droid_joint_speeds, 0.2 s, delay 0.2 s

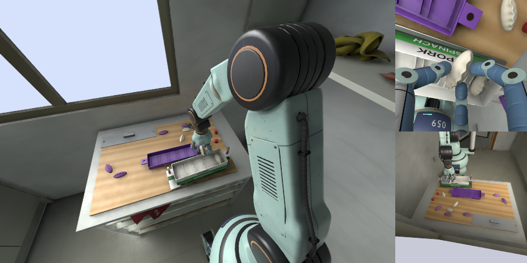R joints -7 22 117 -9 37 111, 412 29 949, -3 -8 -100, -13 -99 9, 28, tips 0 -23 146, 18 11 145, -18 11 146. Torso joints 302. Base. Camera 44 185 1552, 62 -21 -76, -32 -95 0

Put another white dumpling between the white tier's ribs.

[0.03, 0.08, 0.22, -0.10, -0.29, -0.08, 0.91, 0.000, 0.000, 0.000, 0.000, 0.000, 0.000, 0.000, 0.000, 0.000, 0.000, 0.000, 0.000, 0.00]
